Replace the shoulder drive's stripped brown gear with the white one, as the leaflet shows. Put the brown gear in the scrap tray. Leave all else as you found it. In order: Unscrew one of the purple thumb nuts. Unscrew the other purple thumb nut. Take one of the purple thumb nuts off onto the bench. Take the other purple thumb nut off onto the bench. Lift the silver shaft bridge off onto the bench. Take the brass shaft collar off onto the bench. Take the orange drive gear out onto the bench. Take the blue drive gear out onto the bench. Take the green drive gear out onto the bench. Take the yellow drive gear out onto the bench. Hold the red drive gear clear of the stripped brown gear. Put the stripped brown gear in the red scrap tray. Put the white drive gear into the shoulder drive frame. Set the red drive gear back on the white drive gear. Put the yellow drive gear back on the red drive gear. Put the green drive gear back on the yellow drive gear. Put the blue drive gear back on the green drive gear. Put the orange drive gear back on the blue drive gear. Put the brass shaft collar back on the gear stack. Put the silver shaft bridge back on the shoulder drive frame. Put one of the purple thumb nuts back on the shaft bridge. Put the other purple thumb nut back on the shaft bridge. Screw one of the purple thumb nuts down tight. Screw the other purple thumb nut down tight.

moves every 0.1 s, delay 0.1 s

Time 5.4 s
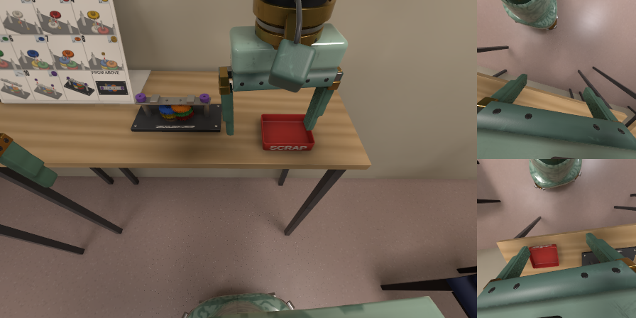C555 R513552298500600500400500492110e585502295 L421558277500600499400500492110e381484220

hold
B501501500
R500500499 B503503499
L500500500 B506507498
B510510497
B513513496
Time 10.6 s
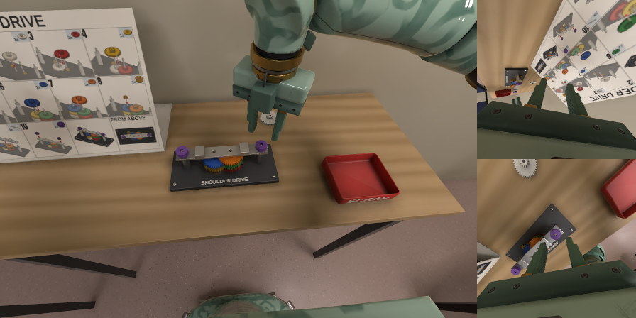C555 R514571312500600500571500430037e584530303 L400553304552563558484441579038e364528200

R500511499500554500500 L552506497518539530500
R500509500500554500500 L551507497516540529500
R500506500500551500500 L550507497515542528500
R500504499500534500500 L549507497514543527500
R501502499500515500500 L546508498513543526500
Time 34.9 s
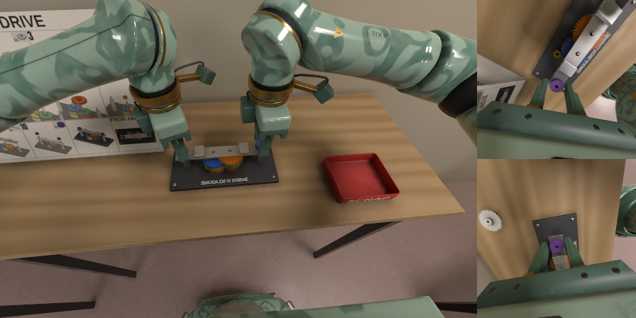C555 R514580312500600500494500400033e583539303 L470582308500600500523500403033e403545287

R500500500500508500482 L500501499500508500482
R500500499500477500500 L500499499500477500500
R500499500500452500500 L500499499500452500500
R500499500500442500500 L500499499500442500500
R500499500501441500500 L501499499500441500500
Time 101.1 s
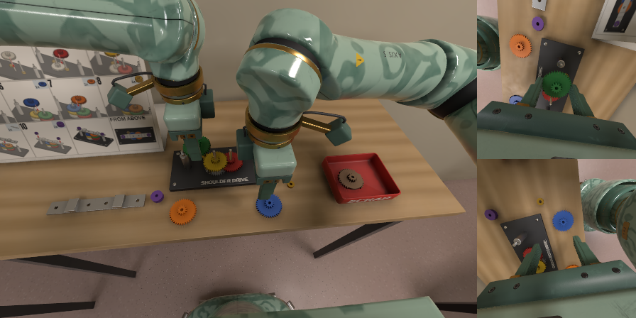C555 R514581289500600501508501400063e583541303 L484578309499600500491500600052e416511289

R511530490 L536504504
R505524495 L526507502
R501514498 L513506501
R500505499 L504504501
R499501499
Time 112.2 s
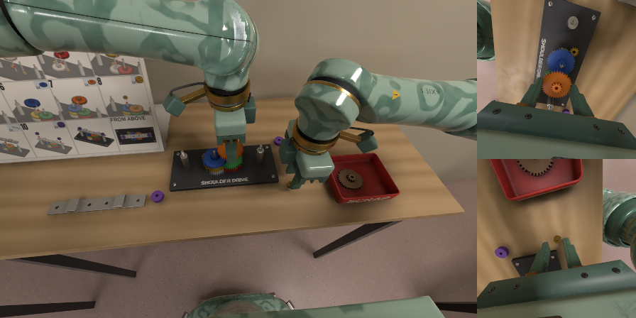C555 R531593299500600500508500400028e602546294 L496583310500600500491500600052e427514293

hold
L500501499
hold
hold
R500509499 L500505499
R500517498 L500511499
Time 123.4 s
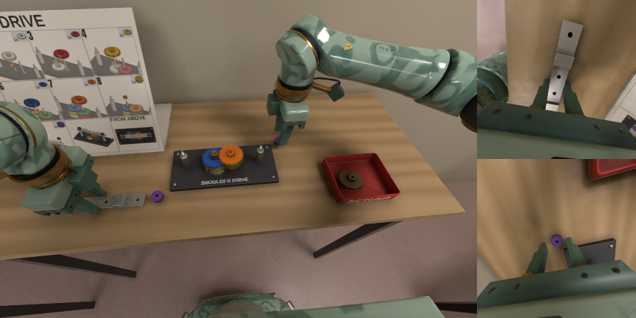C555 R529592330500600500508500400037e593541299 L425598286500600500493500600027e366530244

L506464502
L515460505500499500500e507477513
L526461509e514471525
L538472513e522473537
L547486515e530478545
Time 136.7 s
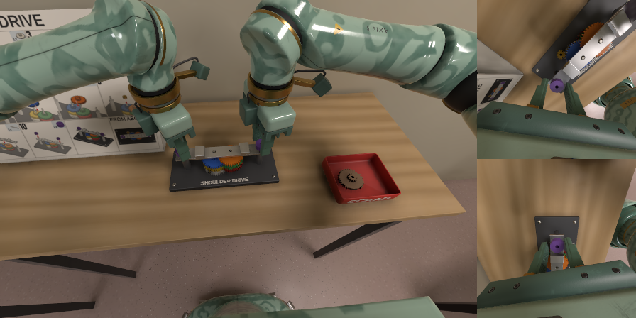C555 R513579312500600500560500420032e584533303 L471581307500600500581500441033e402535287

R501499499500441500500 L500499500500441499500
R501499499500441500500 L500500500500441500500
R501499499500442501500 L501499499500442500500
R500499500500442501500 L501499499500442499500
R500499500500442500500 L501499500500442499500
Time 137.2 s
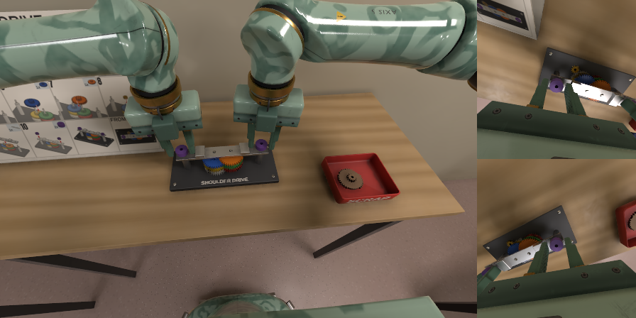C555 R514579312500600500600500509032e585525302 L471581307500600500593500538033e401524286

R500500499500442500500 L500499500500442500500
R501500499500441500500 L500499500500442500500
R501501500500441500500 L500501500500442499500
R500502500500446501500 L500502500500446499500
R500501500500467501500 L500501500500466500500
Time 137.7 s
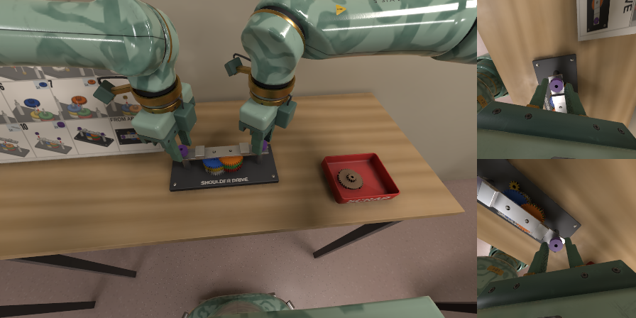C555 R514580312500600500527500596032e584520302 L471582308500600500498500600033e403513284

R501500499500493500483 L501500500500492500482
R500500499500523500500 L500500499500524500500
R499500500500547500500 L499500499500548500500
R499500500500557500500 L499500499500557501500
R500500500501559500500 L499500499500559501500
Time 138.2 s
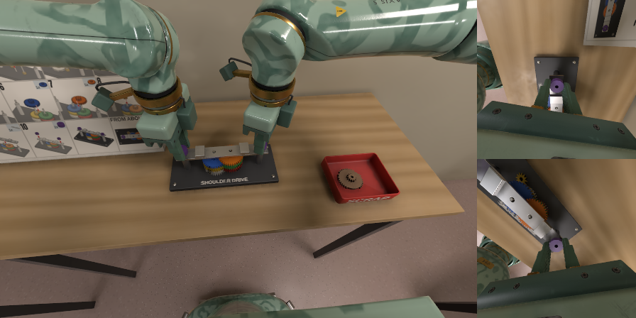C555 R514580312500600500569500572023e585522302 L471582307500600500545500589024e402518285

R500500500500559500490 L499500499500559500500
R500500501500559500500 L499500500500559500500
R500500501500559500500e499515502 L499500500500559501500
R500500501500559500500 L499500500501558500500
R500500501500559500500 L499500500501558500500
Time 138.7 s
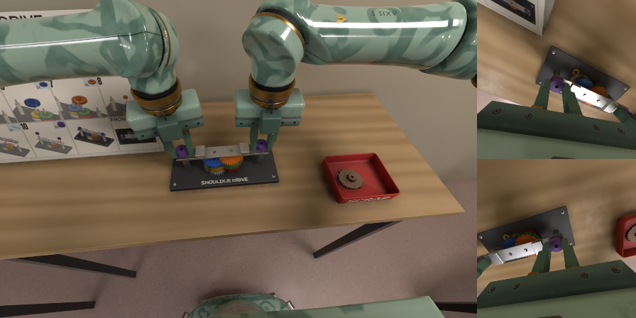C555 R514580312500600500598500480023e585529303 L471582307500600500600500509024e401530286

R500500502500559499500 L499500500500559501500
R500499502500559500500 L500500500500559501500
R501499501500559500500 L500500501500558500500
R501499501500559500500 L500500500500558500500e504524500
R501499501500555500500 L500500500500554500500
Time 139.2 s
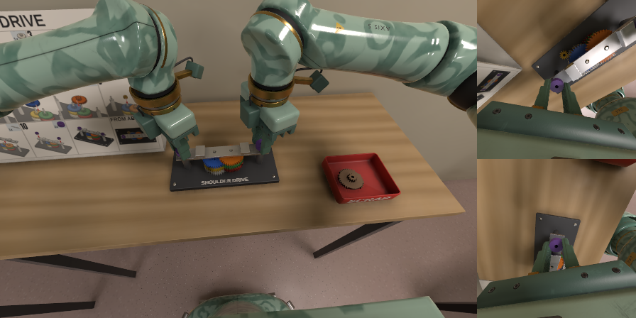C555 R513580312500600500514500401023e584537303 L470582307500600500542500409023e403541287

R501499501500534500500 L501500500500534500500
R501499501500508500510 L501500500500508500510
R501499500500477500500 L501498499500477500509
R501499500500453500500 L501496499500453500500
R500498499500443500500 L500497498500443499500
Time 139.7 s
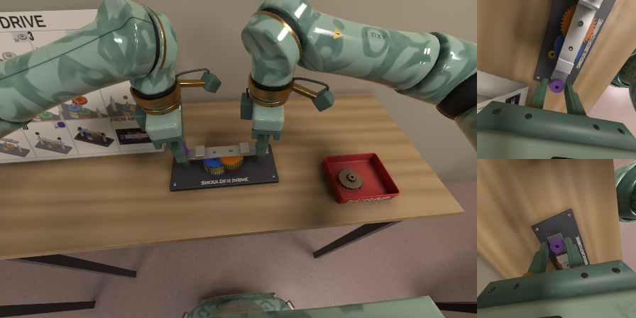C555 R514580313500600500520500402033e584536303 L470581308500600500547500412032e402540287

R500496499501441500500e501486500 L500498499500441499500
R500497499501442500500e501488500 L501499499500441500500
R500498499500442500500 L501499499500442500500
R501499499500441500500 L501499500500442500500
R500499499500441500500 L500499500500442499500
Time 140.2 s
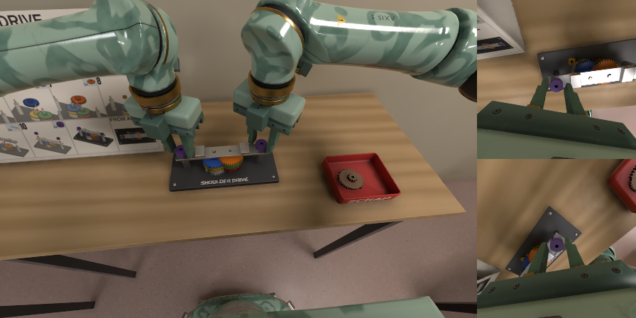C555 R514579312500600500597500476033e585528303 L471581307500600500600500505032e401527286

R500499499500442500500 L501499500500442499500
R501499500500442500500 L501499499500441500500
R501499500500441500500 L501499499500441500500e503482498
R501500499500442501500 L500499500500442500500
R500502499500442501500 L500501500500442499500
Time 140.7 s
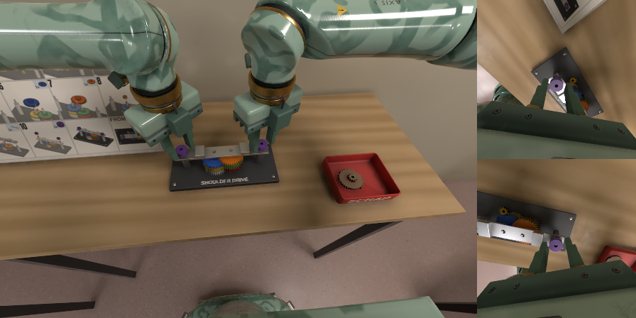C555 R514579312500600500573500569033e585521302 L471581307500600500549500587032e402516285

R501503500500445500500 L500502500500446499500
R500501500500466500500 L500502500500467500500
R500500499500489500500 L500500500500489500500
hold
L500499499500500500500
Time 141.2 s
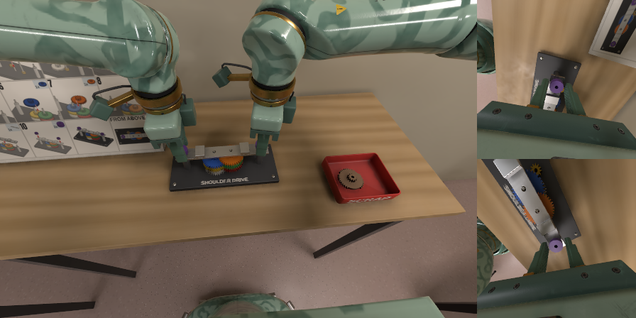C555 R514580312500600500517500599033e584519301 L471582308500600500488500599032e404512284

hold
hold
R500499500500525500482 L500500499500525500483
R499499499500550500500 L500500499500550500500
R499500500501558500500 L500500499500558501500
R499500500501558500500 L500500499500559501500
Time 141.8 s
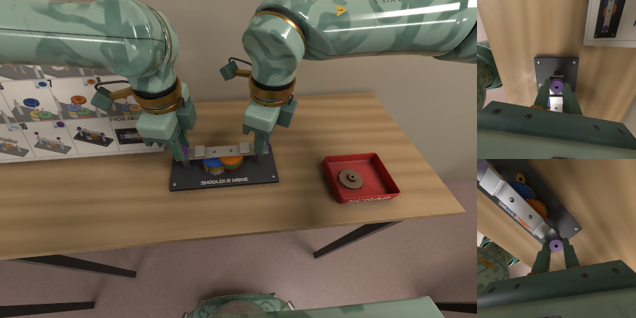C555 R514580312500600500569500572024e585522302 L471581307500600500545500589024e402518285

R499500501500559500500 L500500499500559500500
R499500501500559500500 L500500499500559500500
R500500501501559500500 L499500499500559500500
R500500501501559500500 L499500500500558500500
R500500501500559500500 L499500500500558501500
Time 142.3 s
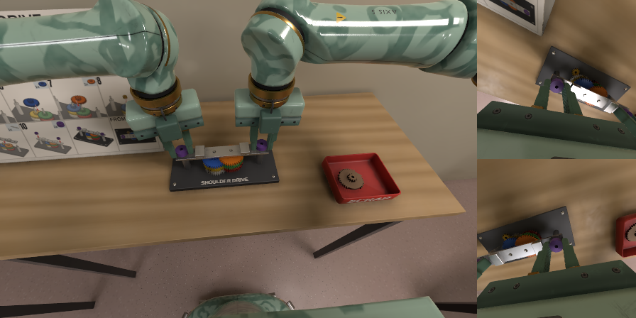C555 R514580312500600500595500469023e585528303 L471581307500600500600500498024e401529286

R500500501500559500500 L499500500500558501500
R500500501500559500500e498517501 L500500500500558500500
R500500501500558500500 L500500500500559500500
R501500501500558500500 L500500500500559500500
R501500501500555500500 L500500500500554500500
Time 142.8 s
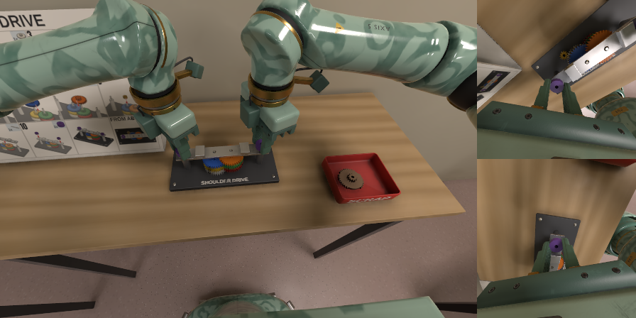C555 R514580312500600500514500401023e584537303 L470582307500600500541500409024e402540287

R501500501500534500500 L500500500500533500500
R501500501500507500510 L500500499500507500510
R501500501500477500509 L500498499500477500508
R500499499500453500500 L500496499500453500500
R499497498500443500500 L501496499500443500500e497479499
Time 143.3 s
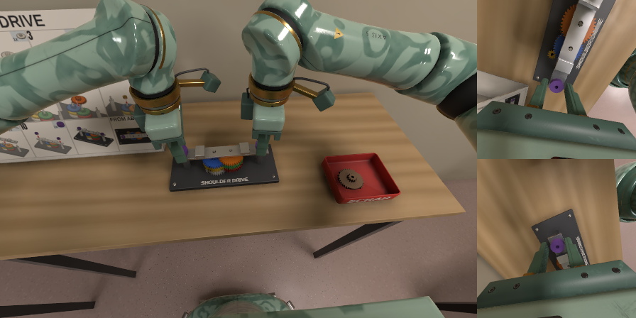C555 R514580313500600500509500400032e584536303 L470581307500600500538500407032e402538287

R500495499501441500500 L501498499501441499500
R500496499501442500500 L500499499501442500500
R500498499500442500500 L500499499500442500500
R501499499500441500500 L501499500500441499500
R501499499500441500500 L501499500500441499500
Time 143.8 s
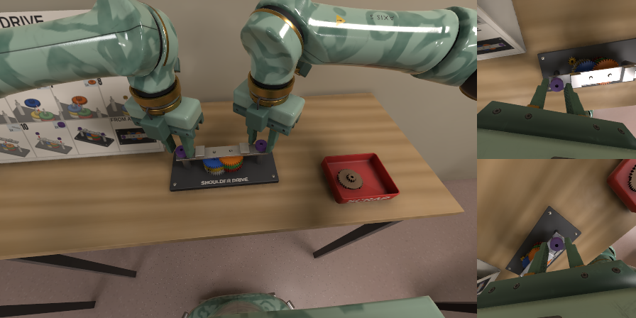C555 R514579312500600500594500465032e585527303 L471581308500600500600500493032e401527286

R501499499500442500500 L501499499500442499500
R500499500500442500500 L501499499500442499500
R500500500500442500500 L500499500500442500500
R501500499500441500500 L500499500500442500500
R501501499500441500500 L501501500500442499500
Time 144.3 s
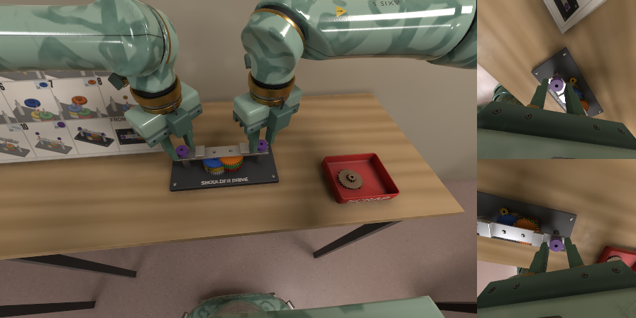C555 R514580313500600500573500569032e584521302 L471581308500600500549500587032e403516285

R501503500500446500500 L500503500500446499500
R500502500500467500500 L500502500500466500500
R500500499500493501483 L500500500500493500483
R500500499500523501500e502508501 L500499499500524500500
R500500499500547500500 L500500499500547500500
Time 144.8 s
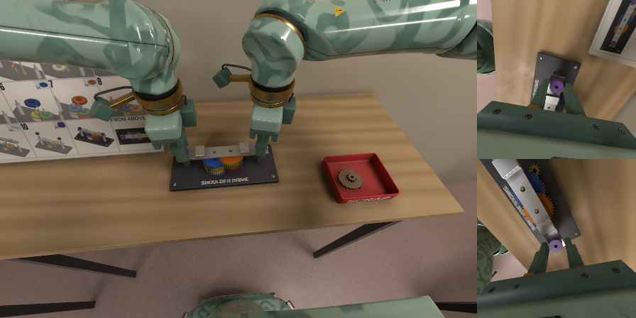C555 R514580312500600500533500595023e585520302 L471582308500600500504500600024e403513285

R499500500500557500500 L500500499500557500500
R499500501500559500500 L499500499500559501500
R499500501500560500500 L499500499500559501500
R500500501500560500490 L499500499500558500500
R500500501500559500500 L499500500500558500500
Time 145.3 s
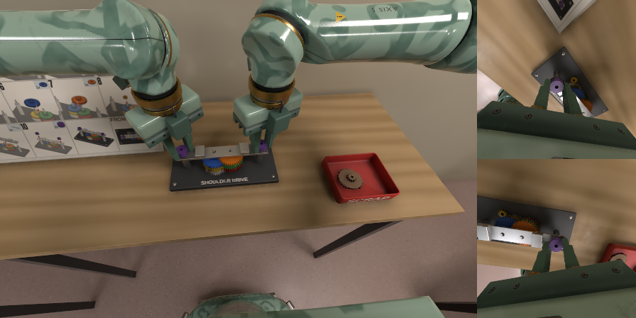C555 R514580312500600500599500514023e585526302 L471582307500600500591500541024e401525286

R500500502500559500500 L499500500500559501500
R500500502500560500500 L499500500500559501500
R500499502500560500500 L499500500500558501500
R501499502500560500500 L499500500501558501500
R501499502500560500500 L499500500501559500500
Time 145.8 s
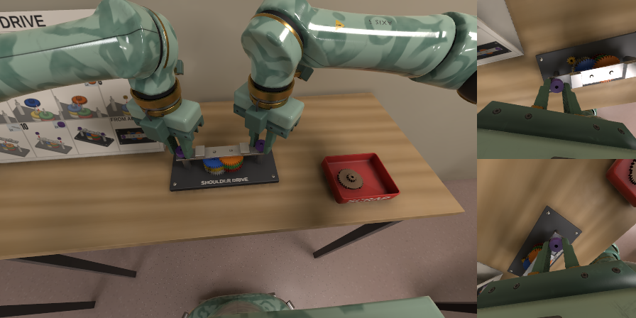C555 R513581312499600500556500417023e584533303 L470582307500600500577500436024e402535287

R501499502500559499500 L500500500500559500500
R502499502500555499500e496517501 L500500500500554501500
R502499501500535500500 L500500500500533501500
R502499501500513500500 L500500499500511500500
hold
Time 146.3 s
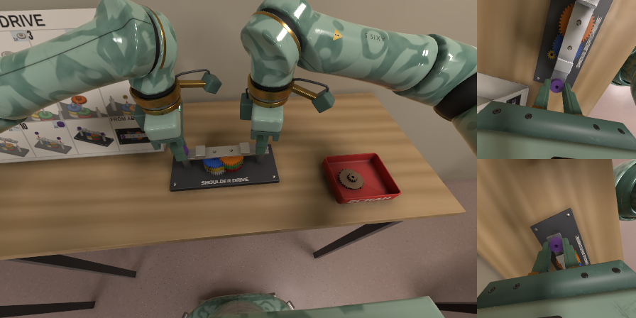C555 R513580312500600500485500401023e583540303 L470582307500600500513500401024e403543287

hold
R502499500500476500510 L500497499500475500510
R502499500500451500500 L500495499500450500508e497481500
R501497500500442500500 L501496499500441500500
R500495499500442500500 L501499499500441500500
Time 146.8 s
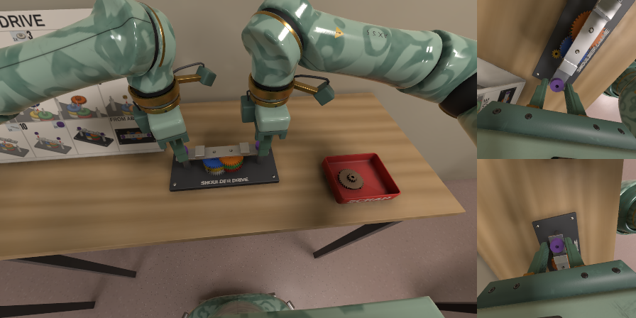C555 R514580312500600500541500409033e584535303 L470581307500600500566500425032e402536287

R500496499500442500500 L500499499500442500500
R500498499500441500500 L501499499500442499500
R500499499500441500500 L501499499500441499500
R500499499500442500500 L501499500500442500500
R501499499500442501500 L501499500500442500500
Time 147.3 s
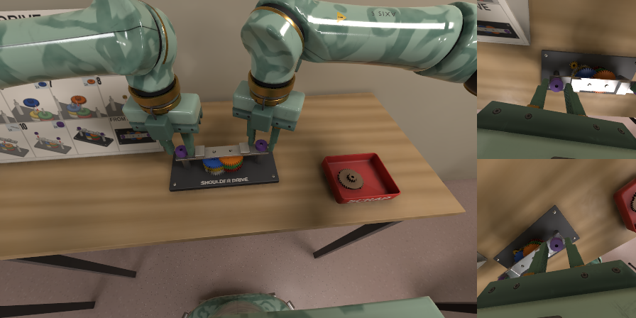C555 R514579312500600500600500497033e584526302 L471581307500600500596500527032e401524286

R501499500500441501500 L501499500500441500500
R501499500501442500500 L500499499500442500500
R500500499501442500500 L500499500500442499500
R500502499500441500500 L500501500500442499500
R501504500500445500500 L500503500500446500500
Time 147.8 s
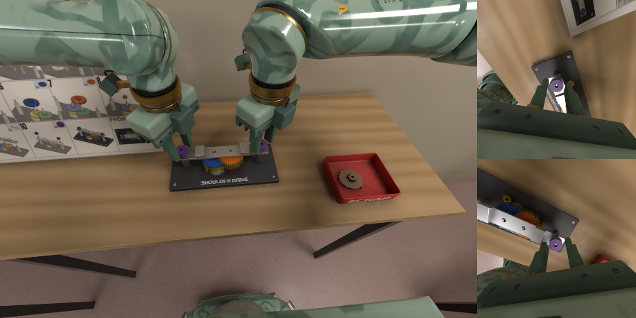C555 R514580312500600500546500589033e584520302 L471581308500600500518500598032e403513284

R501502500500467500500 L500502500500466500500
R500500499500493500482 L501500500500492500483
R499499499500523500500 L500500499500524500500
R500499500500547500500 L500500499500548500500
R499499500500557500500 L499500499500557500500
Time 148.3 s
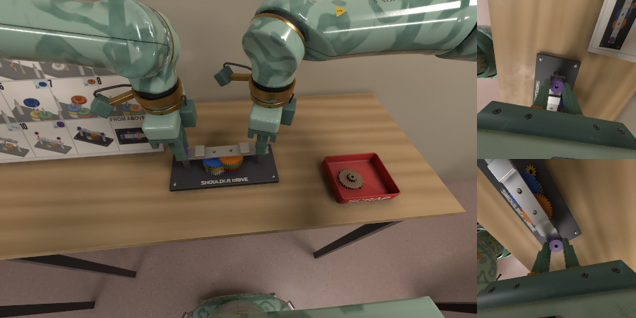C555 R514580312500600500551500586023e584521302 L471582307500600500524500597024e403514285

R500499500500559500500 L499500499500559500500
R500499501500559500500 L499500499500559500500
R500499501501559500500 L499500499501559501500
R500499501501560500500 L499500500501559501500
R500499502501560500500 L499500500500559500500
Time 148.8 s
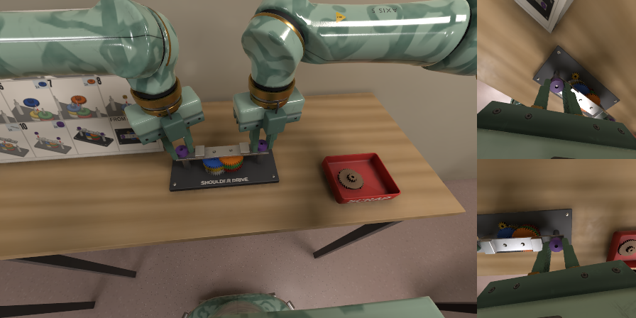C555 R514580312500600500600500491023e585527302 L471582307500600500598500520024e401526286

R500499502500559500500 L499500500500559501500
R500499502500559500500 L499500500500558501500
R501499502500559500500 L499500500500558501500
R501499502500559500500e498517500 L499500500500559500500
R501499502500559499500 L500500500500559500500
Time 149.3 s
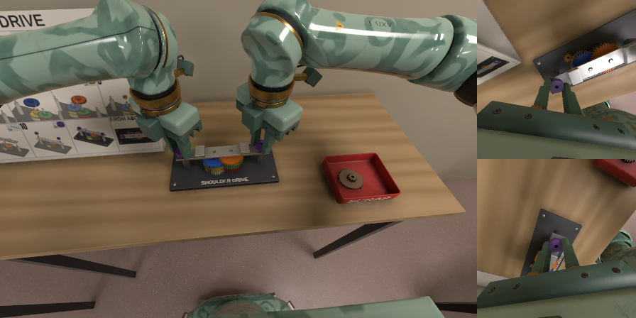C555 R513581312499600500536500407023e584535303 L470582307500600500561500421024e402537287

R501499502500556499500 L500500500501554500500
R502499501500535500500 L500500500501533500500
R502499501500508500510 L500500499500507500510
R502499501500477500500 L500498499500477500508
R500499500500453500500 L500495499500453500500
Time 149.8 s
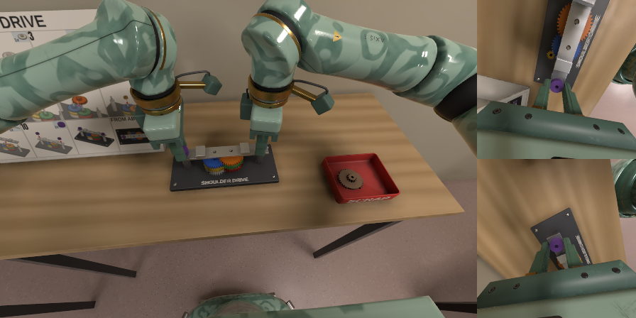C555 R514581313500600500500500400033e584538303 L470582308500600499528499404032e402541287

R499497499501444500500 L500495499500443500500e498479500
R500495499501442500500 L501497499500441500500
R501496499500441500500 L501499499500442500500
R501497499500441500500 L501499499501442500500
R500498499500442500500 L501499500501442500500
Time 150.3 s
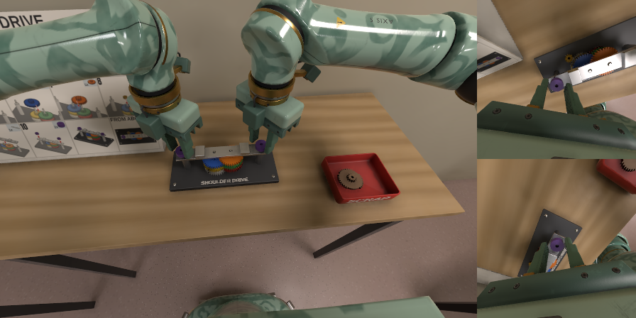C555 R514579313500600500589500455033e585529303 L471581307500600500598500482032e401528286

R500499499500442500500 L501499500500442499500
R500500499500442500500 L501499499500441499500
R501500499500442500500 L500499499500441499500
R501499499500442501500 L500499500500442499500
R501499500500442501500 L500500500500442500500
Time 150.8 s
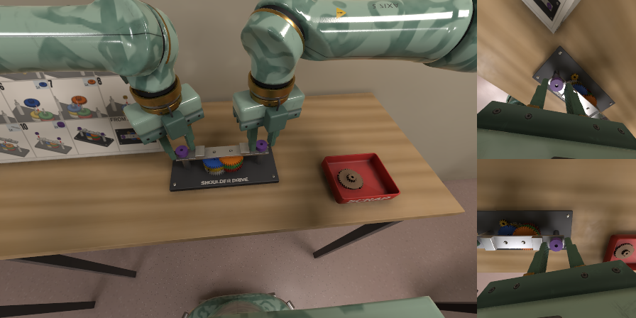C555 R514579312500600500580500560033e585522302 L471581308500600500559500581032e402517285

R501502500500441500500 L501502500499442500500
R500504499500445500500 L500503500500446499500
R500503499500466500500 L500502500500467500500
L500500500500489500500
R500499500
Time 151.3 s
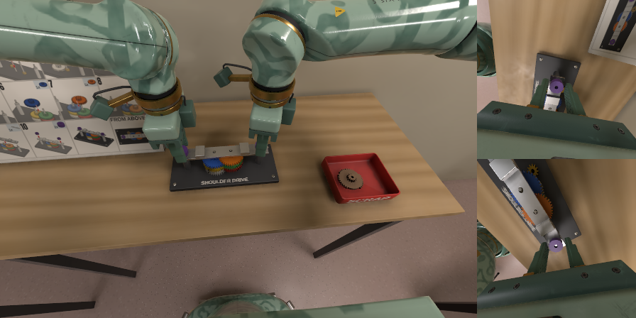C555 R514581312500600500517500599033e584519301 L471582308500600500488500599032e404510284

L500500499500500500500
hold
hold
R500500499500525500482 L500499499500525500483
R500500499500549500500 L500499499500550500500
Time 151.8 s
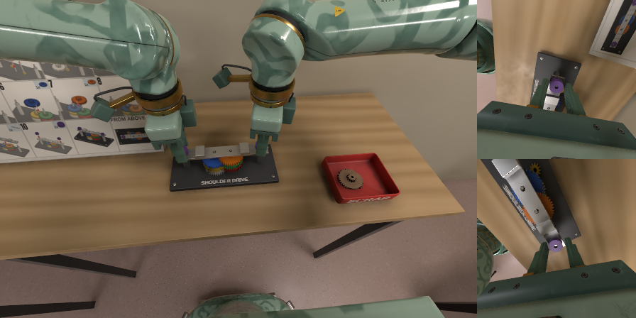C555 R514581312500600500542500591024e584520302 L471582308500600500514500599025e404512284

R500500500501558500500 L499500499500558500500
R500500501501559500500 L499500499500559501500
R500500501500559500500 L499500499500559501500
R500500501500559500500 L499500499500558500500
R500500501500559500500 L499500500500558500500
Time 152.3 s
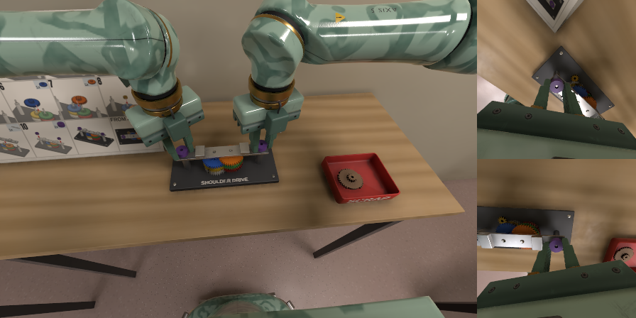C555 R514581312500600500600500503023e585526302 L471582307500600500595500531025e401523286

R500500501500559500500e499517502 L499500500500559500500
R500500501500559500500 L499500500500558501500
R500500501500559500500 L499500500500558501500
R501500501500559500500 L499500500501559500500
R501499501500560500500 L499500500501559500500
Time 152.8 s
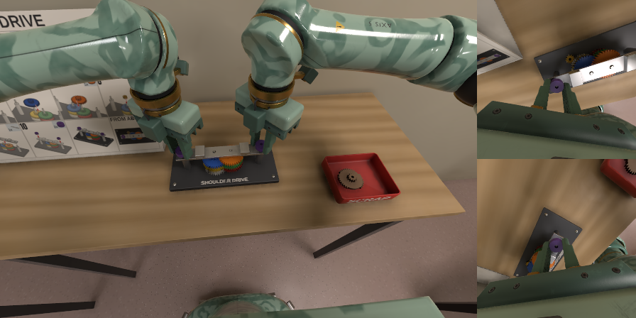C555 R513581312500600500556500417023e584534303 L470582307500600500577499436025e401535287

R501499501500559500500 L499500500500558501500
R501499501500555500500 L499500500500554501500
R501499501500535500500 L500500500501534501500
R501499501500508500510 L500500499501507500510
R501499501500477500500 L500497499500477500508
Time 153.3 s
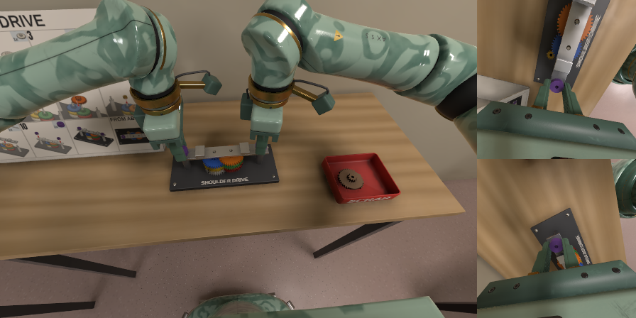C555 R514581313500600500491500400033e584539303 L470582307500600499520499402035e402542287

R500499500500453500500 L500495499500453500500
R500497499500443500500 L500495499501443500500
R500494499500442500500 L501497499501441500500
R500495499500442500500 L501499499500441499500
R501498499500442500500 L501499499500442499500
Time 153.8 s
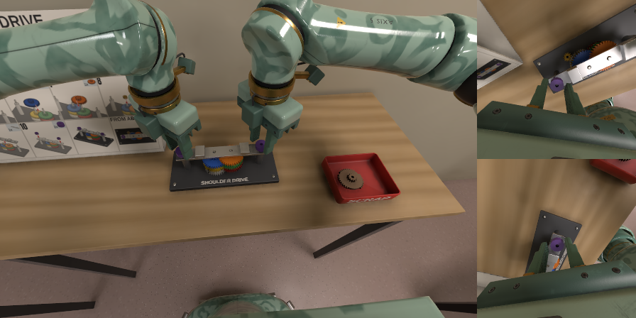C555 R514579312500600500583500445033e584530303 L470581307500600500596500472033e401529286

R501499499501442500500 L501499499500442500500
R501499499501442500500 L501499500500442500500
R501499499500441500500 L501499500500442499500
R500500499500441500500 L500499500500442499500
R500500499500442500500 L500499500500442500500
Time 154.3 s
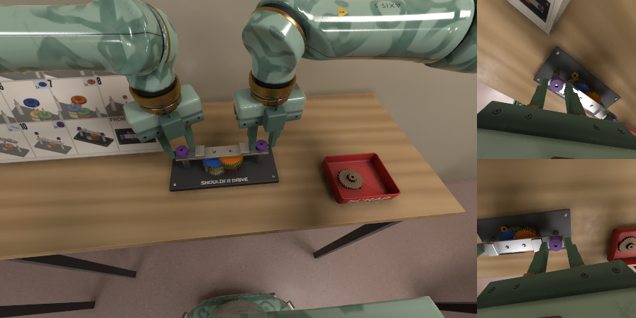C555 R514579312500600500591500541033e585523302 L471581307500600500575500566033e402518285

R500500499500442500500 L501499500500441500500
R501502500500442500500 L501502500500441499500
R501504500500446500500 L500504500500446499500
R500503500500466500500 L500503500500467500500
R500500499500492501482 L500500499500493500482
